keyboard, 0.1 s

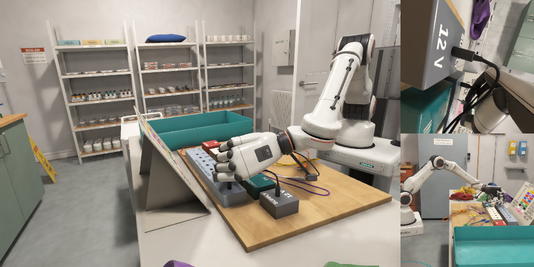R 38 299 596, -62 43 66, -73 0 -68, 0, tips 23 54 155, 26 79 157, 9 65 88, -15 62 79, -32 60 72. Base. Camera 388, -2 29 96, 100 6 0

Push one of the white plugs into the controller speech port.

> f2
